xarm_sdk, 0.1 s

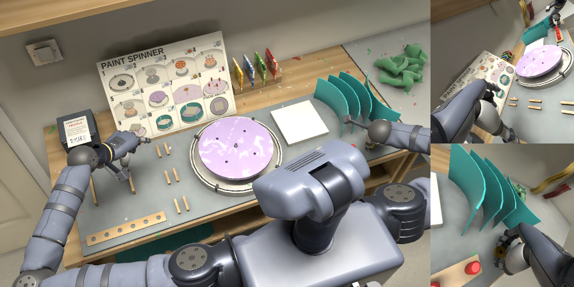R 427 -452 34, 0 0 -100, 67 -74 0, 21, tips 15 27 125, 25 62 126, 6 63 126, -10 40 60, -21 39 54. L 517 287 179, 16 -19 -97, -63 74 -25, 72, tips 15 13 123, 16 -105 124, 6 -43 74, -10 -40 67, -21 -39 60. Base. Camera -208 246 1199, 56 -15 -82, -30 -95 -3
right.set_servo_cartesian([426.6, -452.4, 34.4, -180.0, 0.0, 42.0])
right.set_gripper_position(183)
right.move_thumb(14.8, 26.9, 124.7)
right.move_index(24.6, 61.6, 125.7)
right.move_middle(5.8, 63.4, 125.9)
right.move_ring(-9.7, 39.9, 59.6)
right.move_little(-21.0, 39.1, 53.8)
left.set_servo_cartesian([517.4, 287.1, 179.3, -165.7, 0.1, -139.6])
left.set_gripper_position(637)
left.move_thumb(15.5, 12.7, 122.9)
left.move_index(15.6, -105.5, 123.8)
left.move_middle(6.0, -43.1, 74.1)
left.move_ring(-10.2, -40.2, 66.8)
left.move_little(-21.3, -38.7, 59.7)
base.move(0.0, 0.0, 0.0)

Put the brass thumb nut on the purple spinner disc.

right.set_servo_cartesian([426.7, -451.8, 67.7, -180.0, 0.0, 42.0])
right.set_gripper_position(50)
right.move_thumb(16.8, 45.9, 118.7)
right.move_index(22.8, 52.0, 122.7)
right.move_middle(5.4, 54.0, 122.5)
right.move_ring(-9.8, 40.5, 57.8)
right.move_little(-20.8, 39.5, 52.7)
left.set_servo_cartesian([517.1, 287.2, 179.5, -165.7, 0.1, -139.6])
left.set_gripper_position(639)
left.move_thumb(15.5, 12.6, 122.9)
left.move_index(15.7, -105.3, 123.9)
left.move_middle(6.0, -43.1, 74.0)
left.move_ring(-10.2, -40.2, 66.5)
left.move_little(-20.7, -38.1, 60.4)
base.move(0.0, 0.1, 0.0)
